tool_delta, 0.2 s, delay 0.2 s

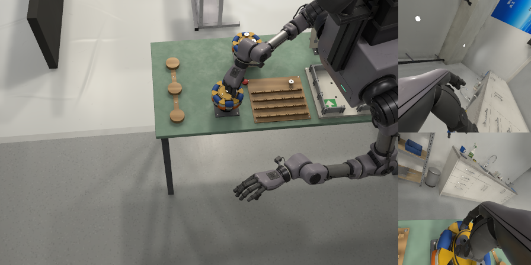R 185 1602 1173, 0 100 0, -56 0 -83, 19, tips 13 21 125, 22 67 125, 5 43 74, -11 40 66, -27 38 60. L 195 1461 607, -59 65 -48, 69 71 12, 96, tips 15 12 123, 26 -105 124, 5 -106 125, -16 -106 122, -40 -102 103. Base. Camera 2556, 1 86 51, 100 -1 0

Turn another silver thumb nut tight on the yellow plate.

R503476499500501501493t504506499i500500500m500500500r500500499l500500500 L500499500 B500500500
